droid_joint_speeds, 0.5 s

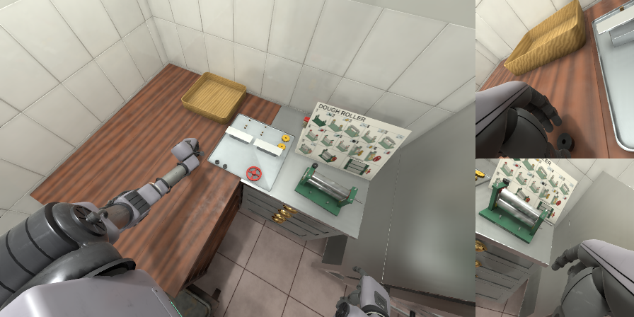R joints -15 6 125 4 -74 4, 390 -290 218, 0 0 -100, 100 0 0, 62, tips 15 -6 124, 25 99 125, 5 44 74, -11 40 66, -27 37 59. L joints -1 25 63 -5 -38 54, 412 557 37, 0 0 -100, -70 -71 0, 33, tips 15 -23 125, 23 -71 125, 5 -71 125, -11 -40 66, -27 -38 59. Torso joints 746. Base. Head 43 63. Camera 206 43 939, 33 31 -89, 68 -73 0

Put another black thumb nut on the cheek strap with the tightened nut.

[0.00, 0.00, 0.00, 0.00, 0.00, 0.00, 0.35, 0.000, 0.000, 0.000, 0.000, 0.000, 0.000, 0.000, 0.000, 0.000, 0.000, 0.000, 0.000, 0.000, 0.000, 0.000, 0.08, -0.05, -0.22, -0.07, 0.14, 0.02, 0.66, 0.000, 0.000, 0.000, 0.000, 0.000, 0.000, 0.000, 0.000, 0.000, 0.000, 0.000, 0.000, 0.000, 0.000, 0.000, 0.000, 0.000, 0.000, 0.000, 0.00, 0.00]
